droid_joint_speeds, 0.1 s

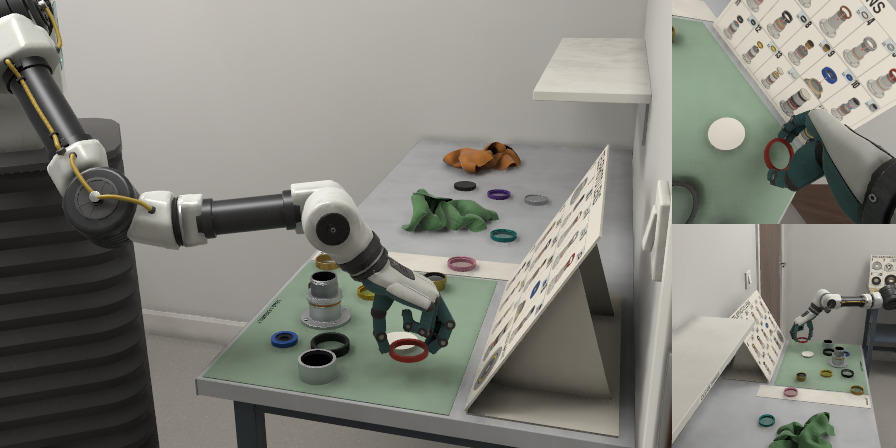R joints 19 38 71 35 -56 1, 512 -535 51, 0 0 -100, 98 -21 0, 51, tips 15 12 124, 24 77 125, 6 79 125, -10 41 61, -21 39 55. Torso joints 403. Base. Camera 159 -1483 604, 24 91 -34, 96 -27 -3

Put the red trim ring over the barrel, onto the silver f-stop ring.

[-0.46, 0.02, 1.01, -0.28, -0.40, 0.68, 0.62, 0.000, 0.000, 0.000, 0.000, 0.000, 0.000, 0.000, 0.000, 0.000, 0.000, 0.000, 0.000, -0.001, 0.005, -0.010, 0.000, 0.000, 0.000, 0.00]
